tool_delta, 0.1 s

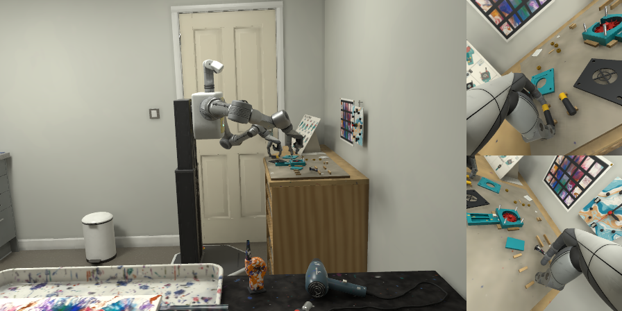R 332 412 2233, 0 100 0, 83 0 55, 7, tips 16 34 134, 17 68 135, 7 47 80, -11 44 71. L 273 519 2743, 0 100 0, -100 0 2, 29, tips 13 -18 134, 17 -79 135, 7 -47 75, -11 -44 66. Base. Camera 1437, -1 18 98, 100 4 0

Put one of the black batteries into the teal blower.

Rt500501500i500500500m500500500r500500500 L500500500500500500485t501485498i501514498m500500497r500499497 B500500500
